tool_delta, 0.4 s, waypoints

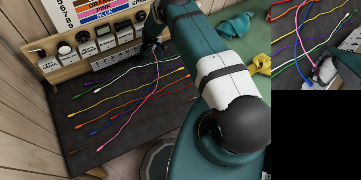R 58 930 702, 45 73 52, -72 64 -27, 1, tips 17 35 107, 18 56 108, 7 46 62. Base. Camera 990, -4 90 44, 100 4 0

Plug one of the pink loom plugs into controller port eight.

R506497494500500500499t500508497i502491494m500499501 B500500500
